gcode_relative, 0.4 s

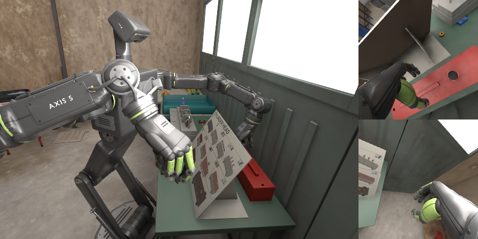R 413 -326 1135, -1 0 -100, 100 1 -1, 25, tips 15 27 124, 24 67 126, 6 67 125, -10 40 66, -21 39 60. L 535 177 950, 26 15 -95, 82 48 30, 72, tips 15 -3 124, 24 -90 125, 7 -90 125, -10 -40 66, -22 -40 59. Base. Camera 551 -611 1403, -37 84 -40, 91 42 3

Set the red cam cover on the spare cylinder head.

T1 G91 G1 X0.0 Y0.0 Z0.0 A0.0 B0.0 C0.0 S24.9
T2 G91 G1 X0.8 Y-0.5 Z-19.1 A0.2 B-0.2 C-0.3 S71.8
